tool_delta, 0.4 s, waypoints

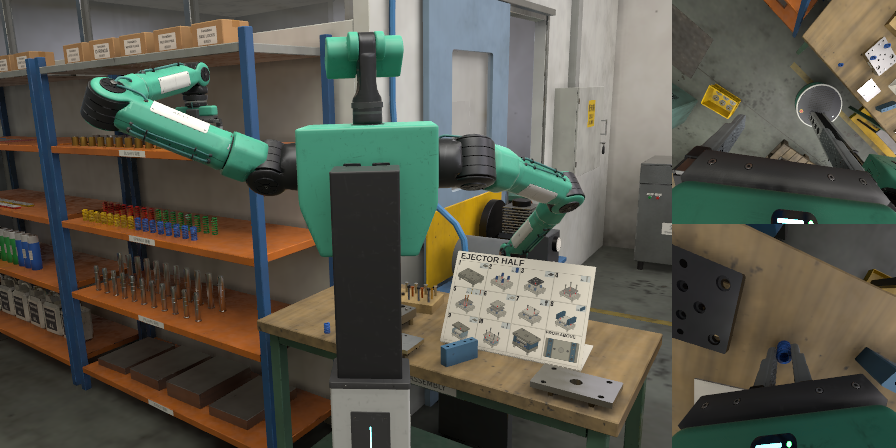R 582 744 1882, 0 100 0, 99 0 -11, 21. L -403 130 1686, 0 100 0, 100 0 -10, 110. Base. Camera 773, -1 22 98, 100 4 0

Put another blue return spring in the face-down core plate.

R504483471500500500479 L500500500 B500500500
